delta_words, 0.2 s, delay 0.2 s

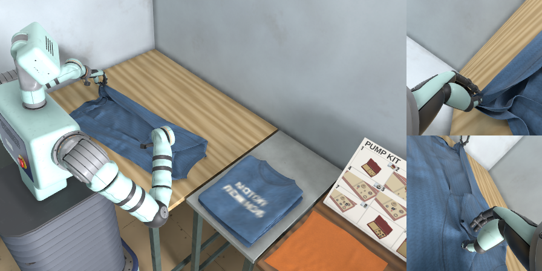R -114 1126 1067, 0 100 0, 2 0 100, 31, tips 13 18 105, 18 61 105, 4 61 105. L -449 1111 1495, 13 98 17, -63 21 -75, 0, tips 15 -36 102, 19 -49 105, 4 -46 105. Base. Camera 1174, 3 69 72, 100 -5 0

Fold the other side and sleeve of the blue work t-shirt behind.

R left 4 away 3 tipaway 0 close 2t500500500i500498501m500499500 L right 0t500486494i498512495m500504498 B500500500
